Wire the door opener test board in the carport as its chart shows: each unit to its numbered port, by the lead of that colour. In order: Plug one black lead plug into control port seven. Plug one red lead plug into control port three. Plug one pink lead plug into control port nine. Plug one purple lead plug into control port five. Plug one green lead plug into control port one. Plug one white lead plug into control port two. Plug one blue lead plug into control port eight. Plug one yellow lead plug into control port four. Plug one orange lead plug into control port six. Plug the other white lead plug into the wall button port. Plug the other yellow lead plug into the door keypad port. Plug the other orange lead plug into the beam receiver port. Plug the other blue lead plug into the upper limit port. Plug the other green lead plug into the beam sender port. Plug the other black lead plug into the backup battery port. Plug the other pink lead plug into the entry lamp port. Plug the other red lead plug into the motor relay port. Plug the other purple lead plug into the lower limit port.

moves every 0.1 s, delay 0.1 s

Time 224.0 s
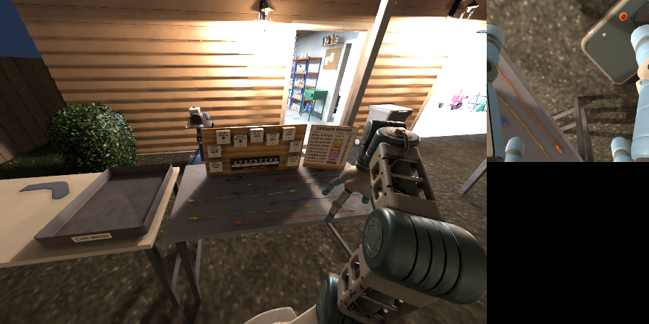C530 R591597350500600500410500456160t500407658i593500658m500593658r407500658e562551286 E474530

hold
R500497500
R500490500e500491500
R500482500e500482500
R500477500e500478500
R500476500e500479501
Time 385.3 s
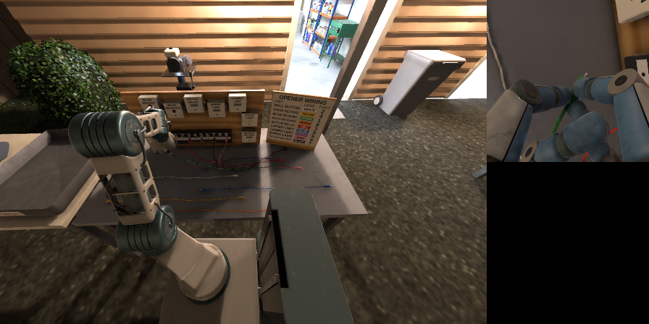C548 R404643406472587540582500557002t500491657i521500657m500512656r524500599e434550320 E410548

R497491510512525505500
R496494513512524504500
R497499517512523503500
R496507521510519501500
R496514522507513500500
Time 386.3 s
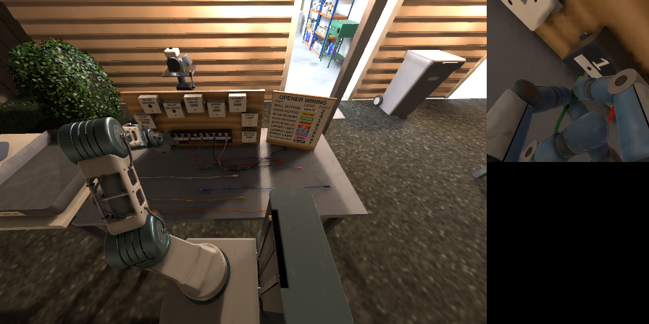C548 R402648425495570571600500506002t500491657i521500657m500512657r524500599e421557323 E410548

R500502502
hold
hold
R501502504500501500500
R501505508499502500500
R502507510499503500500
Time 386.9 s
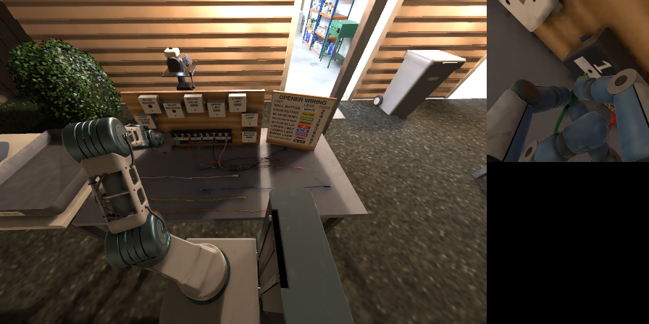C548 R402649427496570571600500506002t500491657i521500657m500512657r524500599e420559326 E410548

R502506509
R502505506500501500500
R503505504
R503505503
R502504503
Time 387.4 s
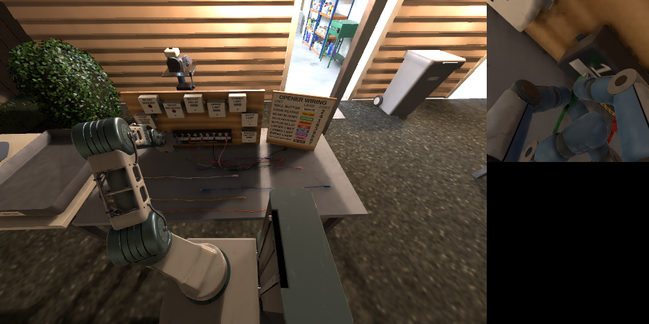C548 R403653431498571570600500503002t500491657i521500657m500512656r524500599e420562330 E410548

R502503504
R501502505
R500501505i504500502
R500500504i507500503
R500500504i509500503
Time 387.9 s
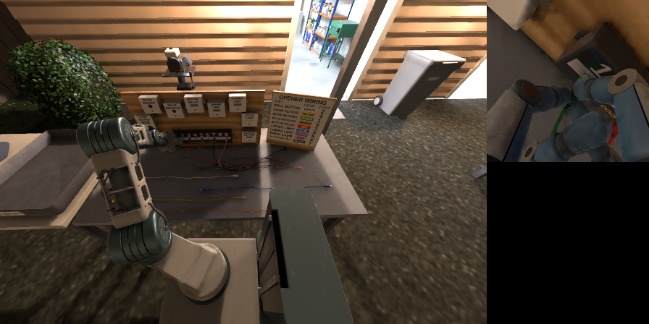C548 R404654432498571571600500503002t500492657i521500656m500513657r524500599e420563332 E410548

Ri509500503
Ri503500501
Ri497500499
hold
R500499504
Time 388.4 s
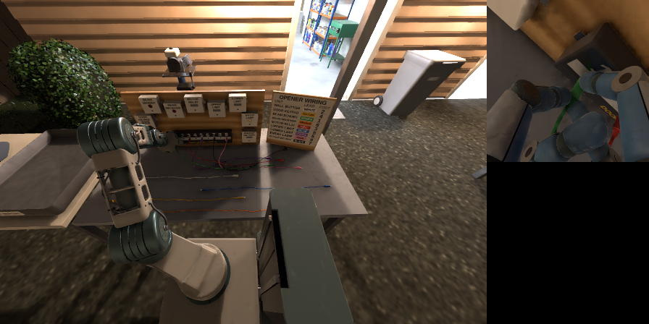C548 R404654433498571570600500503002t500492657i530500660m500513657r524500599e420563333 E410548

R500499505500500500500
R499498506
R499498507499500500500
R500498508
R501498509
